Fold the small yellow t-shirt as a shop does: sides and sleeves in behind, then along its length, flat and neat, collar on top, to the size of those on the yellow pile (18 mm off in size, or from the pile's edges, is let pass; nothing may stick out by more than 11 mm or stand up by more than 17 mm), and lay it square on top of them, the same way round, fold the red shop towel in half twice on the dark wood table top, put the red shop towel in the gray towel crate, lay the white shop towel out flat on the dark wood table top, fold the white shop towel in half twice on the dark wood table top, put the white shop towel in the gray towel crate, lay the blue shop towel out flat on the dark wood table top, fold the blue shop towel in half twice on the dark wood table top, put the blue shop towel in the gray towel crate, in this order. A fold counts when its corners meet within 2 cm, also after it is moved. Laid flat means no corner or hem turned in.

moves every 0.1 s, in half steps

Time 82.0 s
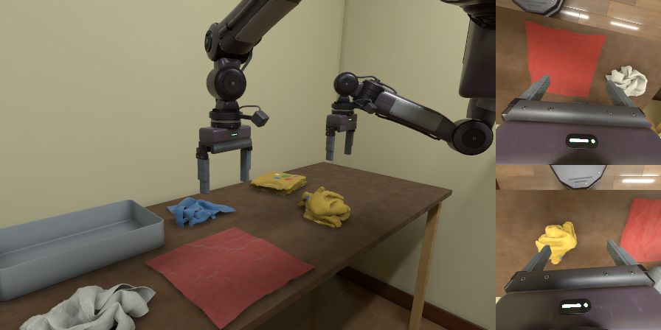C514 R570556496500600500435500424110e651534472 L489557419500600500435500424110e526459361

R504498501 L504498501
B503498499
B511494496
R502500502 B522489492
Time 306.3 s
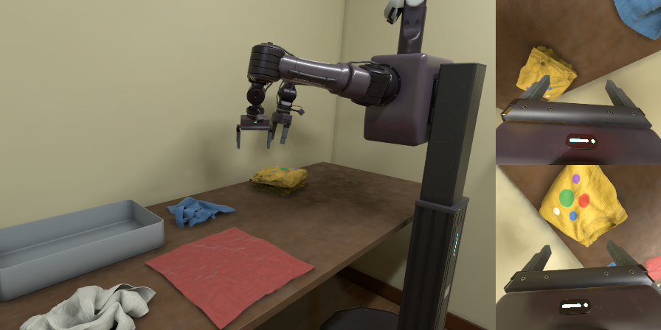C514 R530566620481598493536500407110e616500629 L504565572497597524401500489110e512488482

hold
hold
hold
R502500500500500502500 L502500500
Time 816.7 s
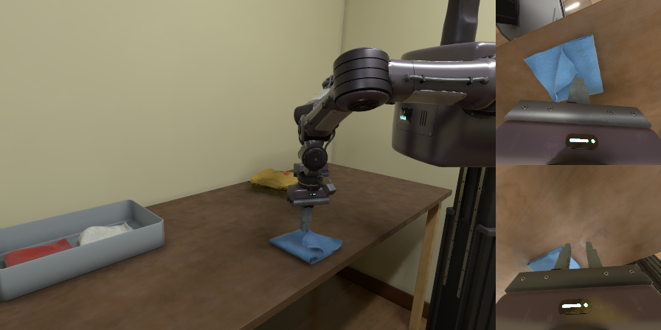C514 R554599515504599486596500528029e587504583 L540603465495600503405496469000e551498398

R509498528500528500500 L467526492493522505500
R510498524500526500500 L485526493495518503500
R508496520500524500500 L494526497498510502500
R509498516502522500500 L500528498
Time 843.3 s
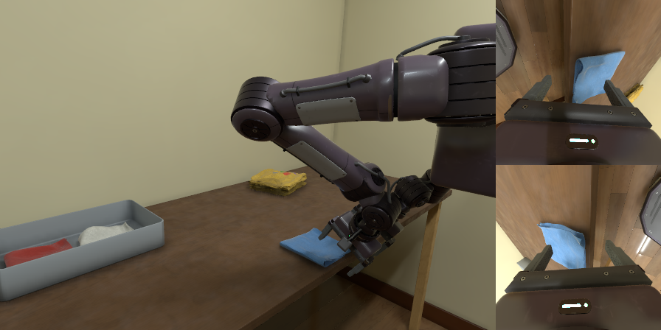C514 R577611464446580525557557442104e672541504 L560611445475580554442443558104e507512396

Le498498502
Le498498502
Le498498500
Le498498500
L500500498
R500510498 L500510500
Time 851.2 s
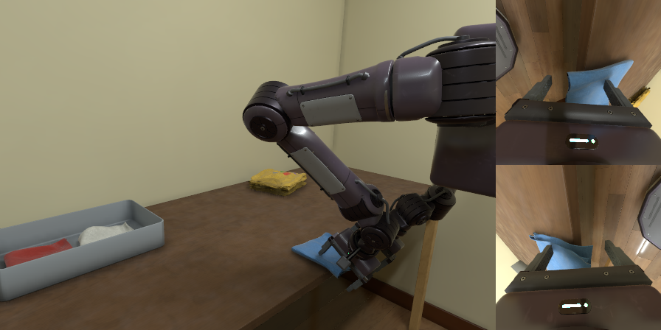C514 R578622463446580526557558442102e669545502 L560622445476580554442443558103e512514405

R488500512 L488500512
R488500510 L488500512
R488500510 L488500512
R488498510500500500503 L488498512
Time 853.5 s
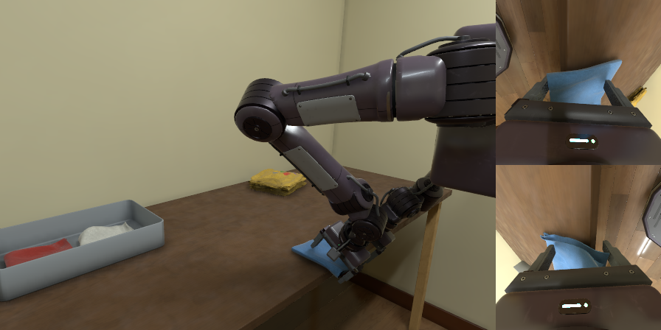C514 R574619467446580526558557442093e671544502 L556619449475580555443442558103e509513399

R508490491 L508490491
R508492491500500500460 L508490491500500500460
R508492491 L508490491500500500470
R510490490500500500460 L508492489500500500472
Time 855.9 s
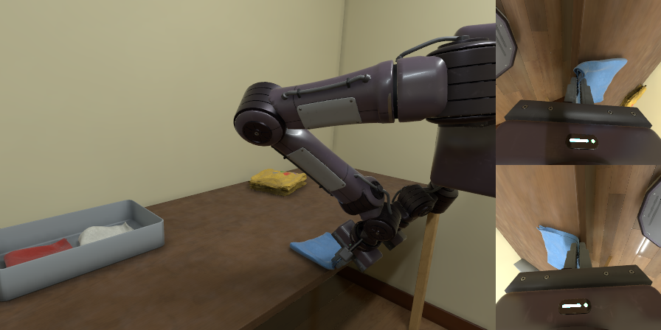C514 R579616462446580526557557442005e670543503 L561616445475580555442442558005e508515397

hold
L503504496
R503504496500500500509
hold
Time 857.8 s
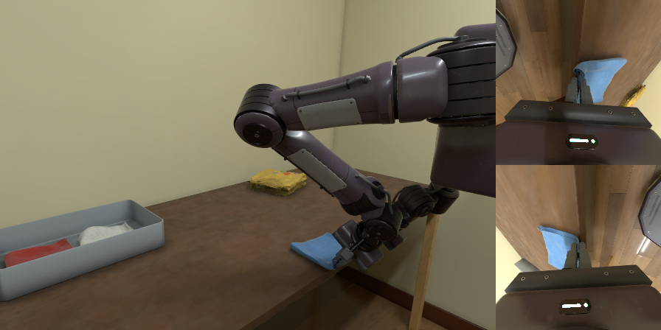C514 R578616462445580526557558441004e670544503 L561616444475580555442442558005e508515397

L500502498
hold
L500502498
R502500498 L500500498
R502498498 L498498500
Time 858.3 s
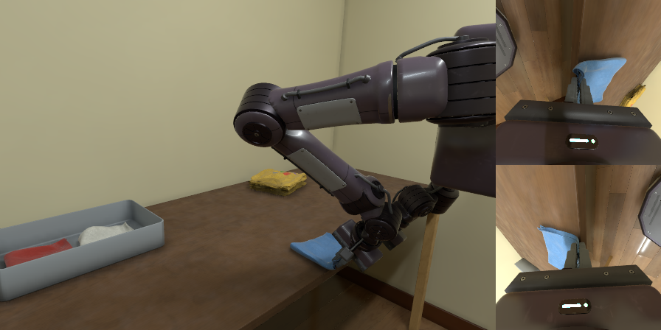C514 R578616462445580526557558441004e670544503 L561616444475580555442442558005e508515397

R500498498
R500498498
L500500500
R502500498
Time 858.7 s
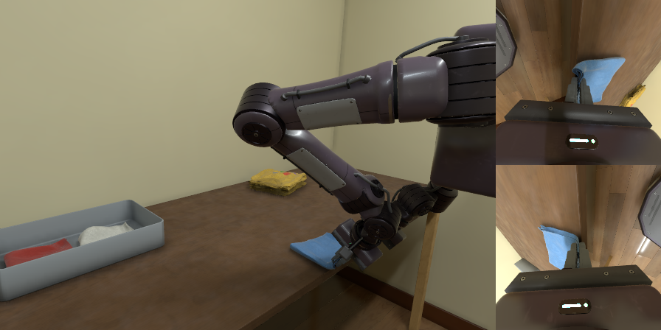C514 R578616462446580526557558441004e670543503 L561616445475580555442442558005e508515396

hold
hold
hold
R500492498 L500494500
R500484498 L500486500
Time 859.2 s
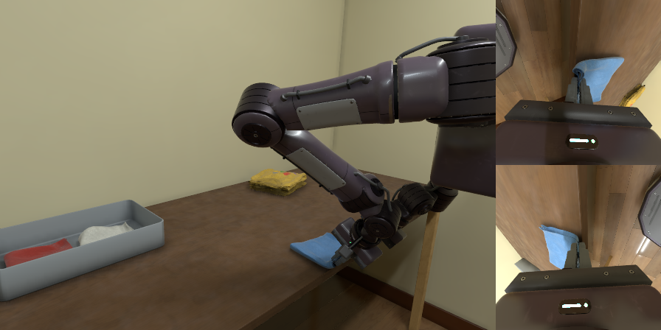C514 R578615462446580526557557441004e671543503 L560615445475580555442442558004e507515396

R500482498 L500484500
R500480498 L498482498
R500480500 L500480500
R498482498 L500482500e494500489
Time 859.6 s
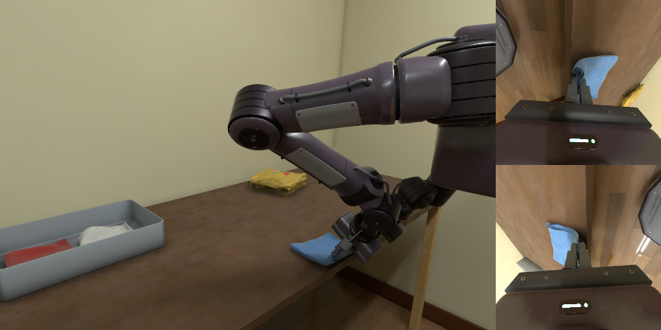C514 R578611462446580525557557441004e672542504 L560611445476580555442443558004e506516391

R500490498 L500488498e497498495
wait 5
R501498496
hold
hold
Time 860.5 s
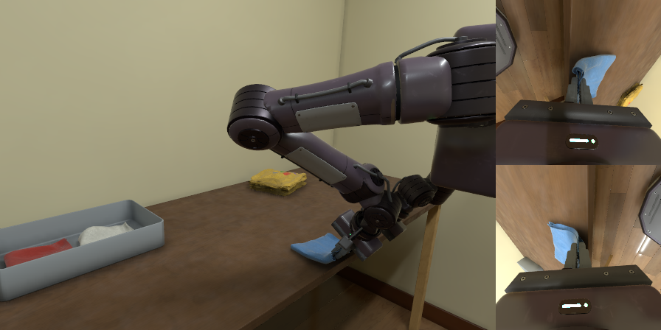C514 R578610462446580525557557441004e672542504 L560610445476580555442443558004e505516391

hold
R503502494 L502502498
R505506493e491498502 L503506496
R505510493 L505510493
R507514493 L507512493
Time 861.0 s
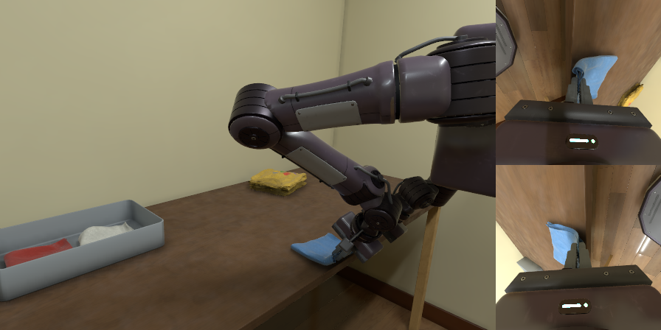C514 R578611462446580526557558441004e670542504 L561611444476580555442443558004e506515392

R508516489 L507514493
R508514491 L505514493
R508514491 L505514493
R507514493 L505514493
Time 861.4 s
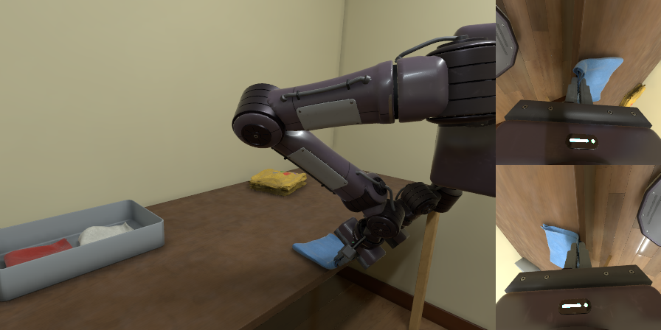C514 R580615460446580526557558441004e669543504 L562615443476580555442443558004e508515396

R505512493 L505512493
R503508494 L505510497
R503506494
hold
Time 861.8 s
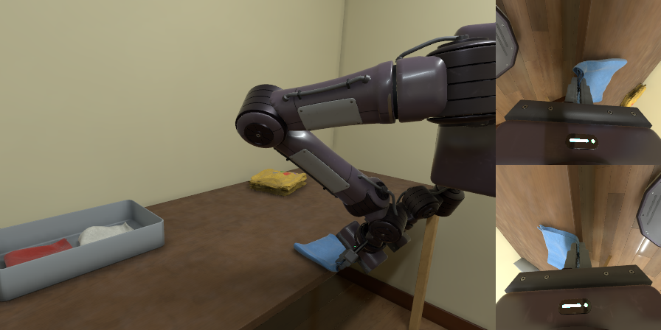C514 R580616460445580526557558442004e668544503 L563616443475579555442442558005e509516398

hold
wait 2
R505502497500500498510
R507504493500500498519
R510508492
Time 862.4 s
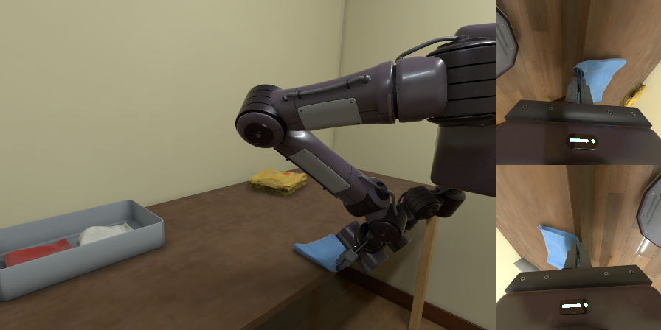C514 R581617459446580526557558442004e668544503 L563616443475579555442442558005e509516398

R510510490500500498533
R511510488
R511506488500500500540
R510506490
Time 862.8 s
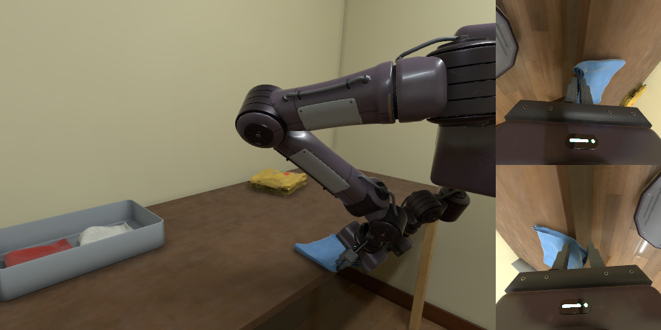C514 R583619457446580526557558442042e666545502 L563616443475580555442442558005e509516398

R510506490500500500518
R508504489
R506504491
hold
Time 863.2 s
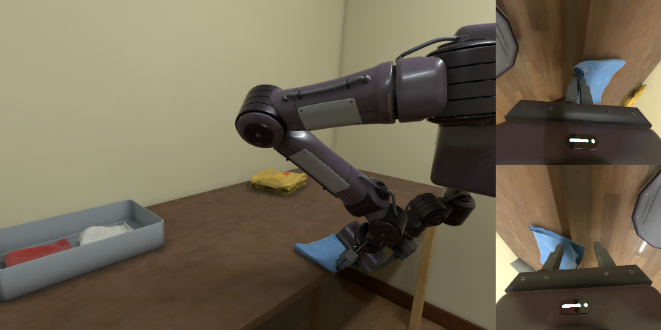C514 R584620456446580526557558442060e665547502 L563616443475580555442442558005e509516398

hold
hold
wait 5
R498502502503500505512
R493506505508500510535
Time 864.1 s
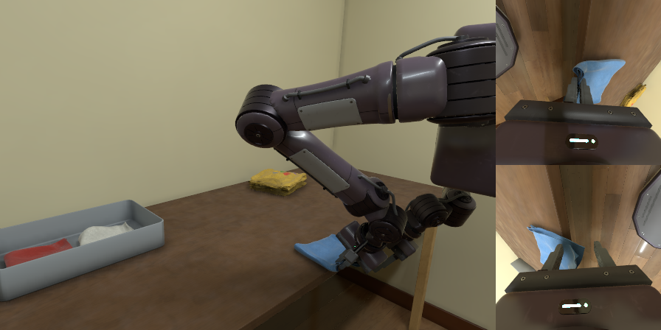C514 R584620456445579527557559442060e665547501 L563616443475580555442442558005e509516398

R488510508515500515500
R484512511521500518540e479538470
R481512513522500521537e499542461
R483510515521500520526e507536463
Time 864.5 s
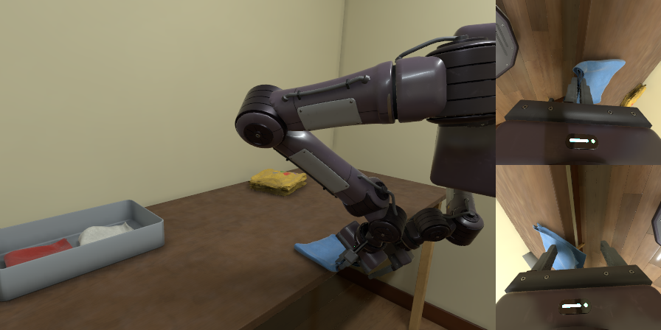C514 R580623459435567536548573451093e661554495 L563616443475580555442442558005e509516398

R484504517517500518500e507524473 L500504498
R484500517514500513500e505514483
R482500517509500508500e505504493
R482498517e506498501
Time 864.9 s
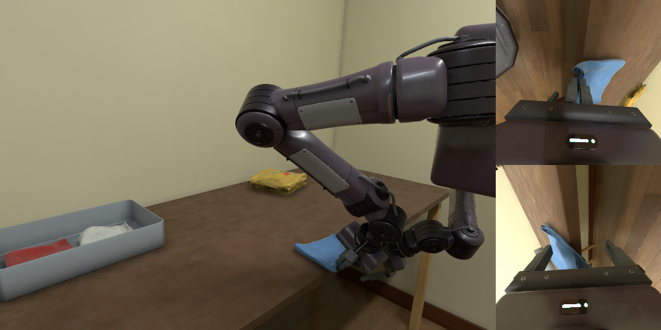C514 R577624463429556543540582459104e662558491 L563616443475579555442442558005e509516398

R487498514e509496504
R490498508e510498502
R495498503
hold
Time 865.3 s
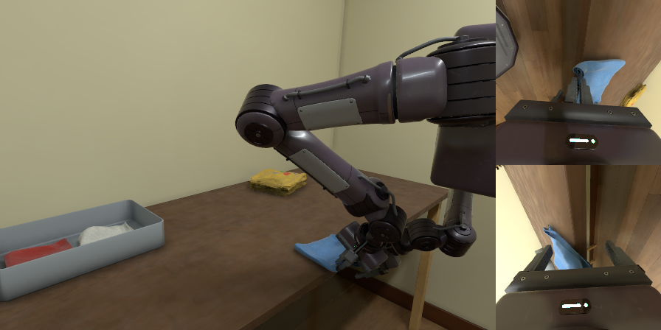C514 R574624465429556543540582459104e664558491 L563616443475579555442442558005e509516398

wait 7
R500500500
hold
R500498500
hold
hold
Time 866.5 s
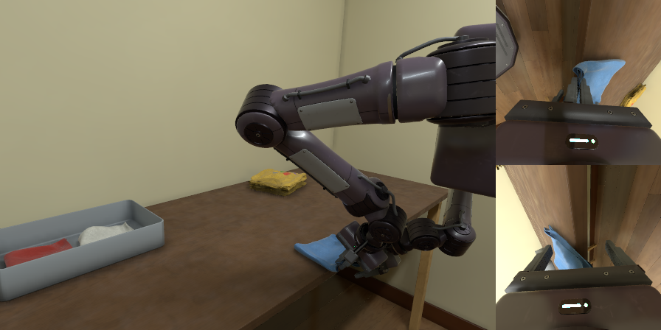C514 R574623465429556543540582459104e664557491 L563616443475579555442442558005e509516398

R500496498500500500494
R502492498500500500483
R505486497
R505484495500500500471e515500497
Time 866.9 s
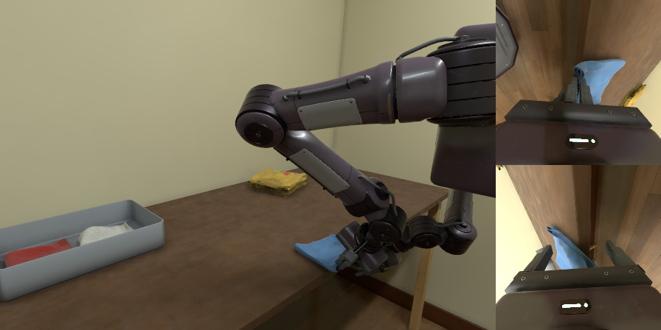C514 R575621465429556543540582459097e664557492 L563616443475579555442442558005e509516398

R505484493e520502492
R505482493500500500474e518502493
R505482493e516502493
R507486493500500500479e514502492
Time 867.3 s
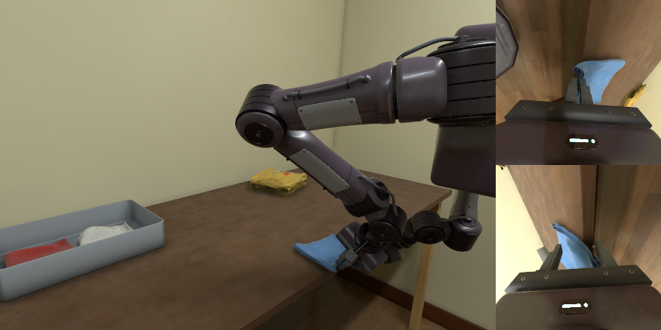C514 R576618464429556542541582459057e669558490 L563616443475579555442442557005e509516398

R508486491e514504490
R508488489500500500482e514504489
R506490491e514504489
R505492493e512502490
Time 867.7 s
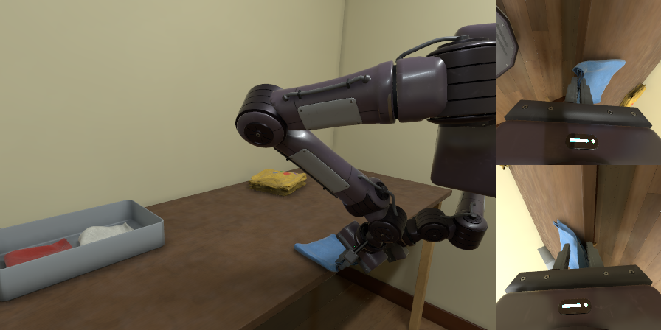C514 R577616462429557542541582459032e672558488 L563616443475579555442442557005e509516398

Re507502495
hold
hold
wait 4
R501498496500500500497
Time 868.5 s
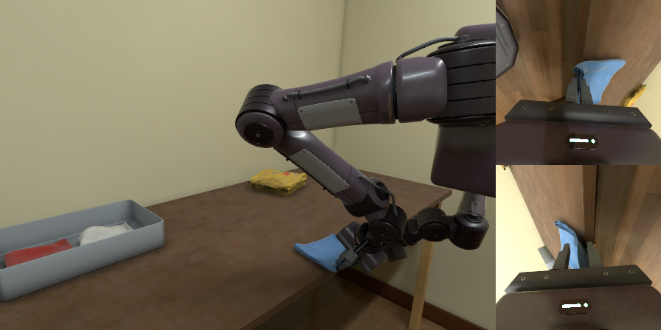C514 R577615462429557542541582459032e673559487 L563616443475579555442442558005e509516398

R501500494498500500500e509502494
R502502492496500497491
R504502491497500495483
R504502489495500495500
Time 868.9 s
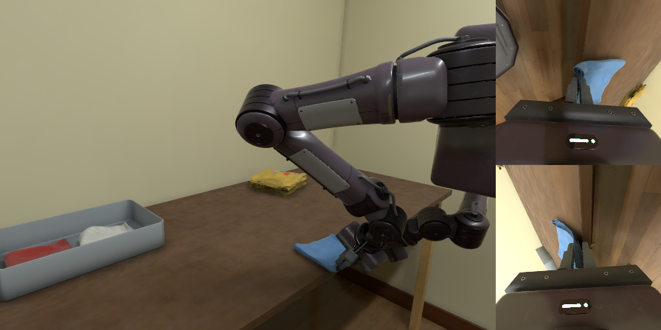C514 R578616460431559541543580457015e674559486 L563616443475579555442442558005e509516398

R504502489495500495492
R506504489497500495500
R506506489497500495500
R505504493494500497500
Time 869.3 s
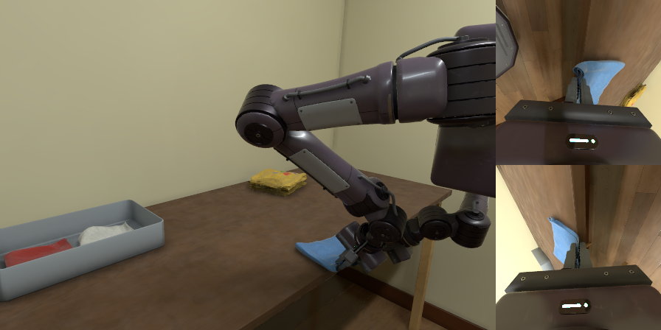C514 R579617458433563539545577454006e674559485 L563616443475579555442442558005e509516398

R503500496494500497500
R502500498497500495500
R502502498
hold
hold
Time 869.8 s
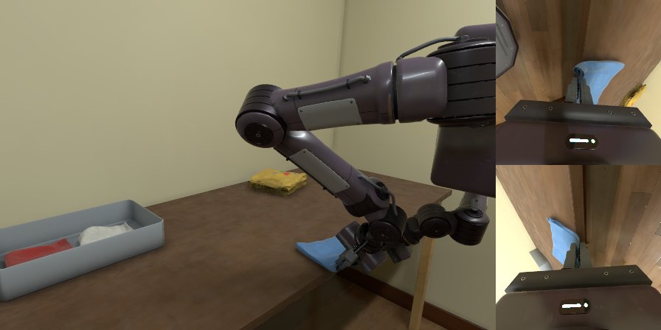C514 R579617458434565538546575453006e675559486 L563616443475579555442442558005e509516398

hold
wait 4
R500496498496500497500 L500498498
R500490500495500495500 L498494500
R498484502492500490500 L498488500
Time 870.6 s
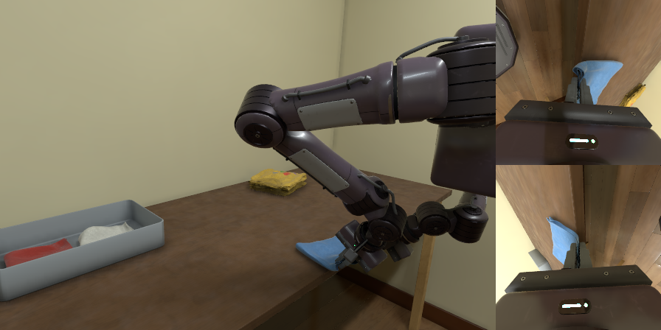C514 R579616458435567537548573451006e675558487 L562615443475580555442442558005e508516397

R496480501490500490500 L498482500
R496478501490500490500 L500480502
R498476502490500490500 L500480502
R498476500488500489500 L500480502
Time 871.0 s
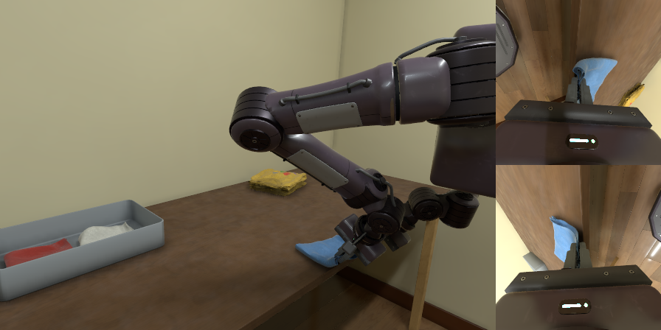C514 R578612459441574531553565446006e676555490 L562612443476580555442443558004e506517392

R498478500490500490500 L498480502
R498480502491500492500 L498482502
R500486500495498495500 L498486500
hold
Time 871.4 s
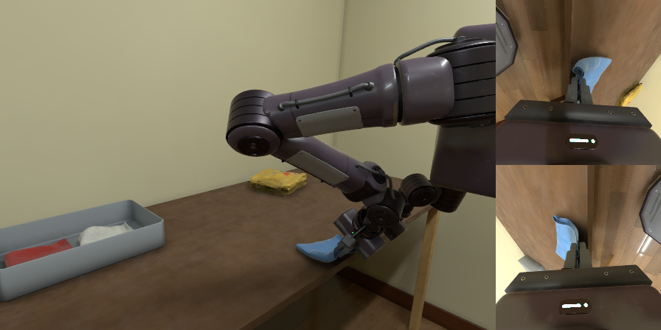C514 R578608460445580526557558442005e679551493 L561608444476580555442443558004e505518387

R501496496498500500500
R501498496
hold
hold
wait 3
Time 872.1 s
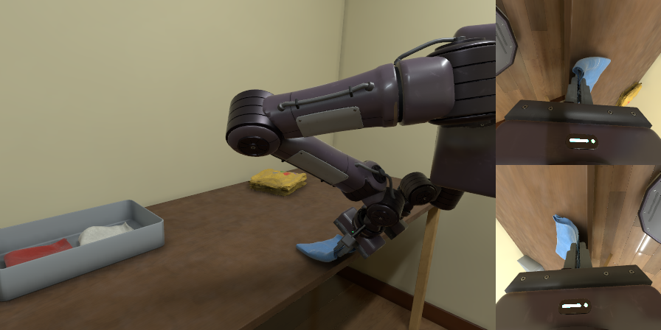C514 R578608460446580525557557441005e680551493 L561608444476580555442443558004e505518387

hold
hold
R501498496500500500497
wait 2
R503500496
hold
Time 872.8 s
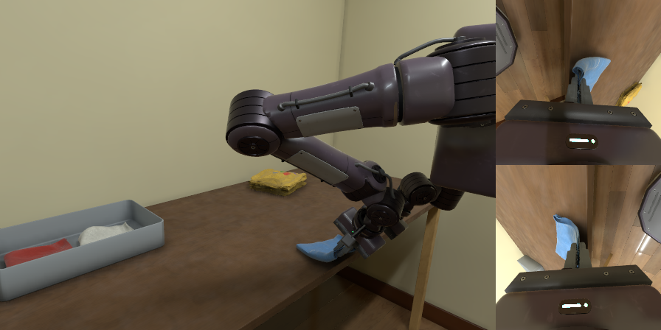C514 R578608460446580525557557441004e679551493 L561608444476580555442443558004e505518387

hold
hold
R501498496
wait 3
Re485492513
Re474480532
Re463468546
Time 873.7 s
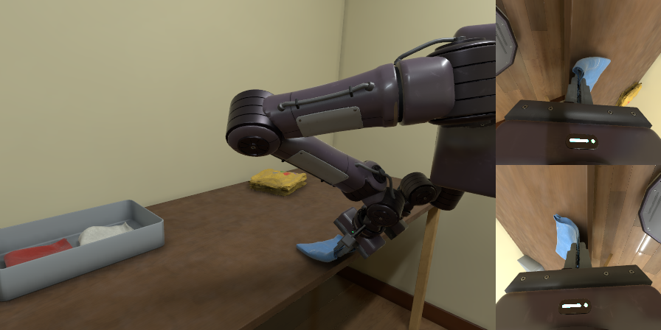C514 R577608460446580525557557442004e679551493 L561608444476580555442443558004e505518387

Re450456560
Re461462543 L500498500
Re462462539 Le501496504
Re445448554
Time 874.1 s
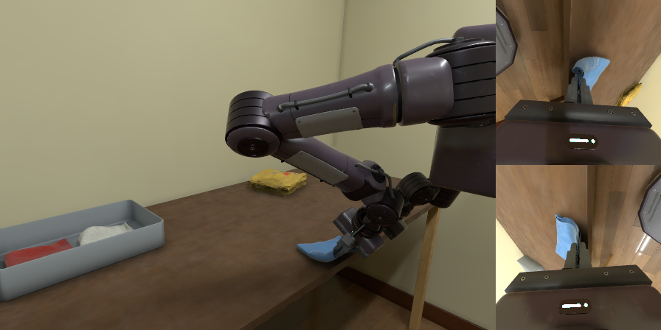C514 R577608460446580525557557441004e674547499 L561608444476580555442443558004e505518387

Re430434566
Re428432568
Re428430568
Re388392594
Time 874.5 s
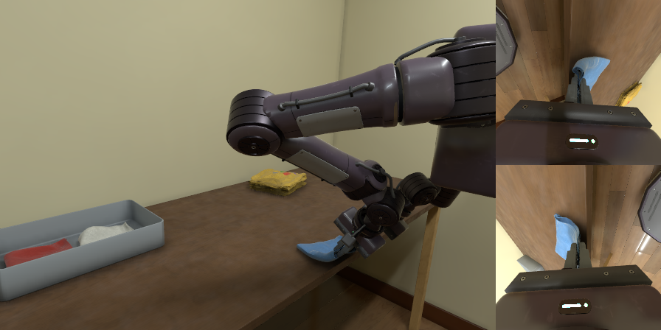C514 R577608459445580525557557441004e670544503 L561608444476580555442443558004e505518387

Re407404572
Re444436538
Re470466517
Re476478510
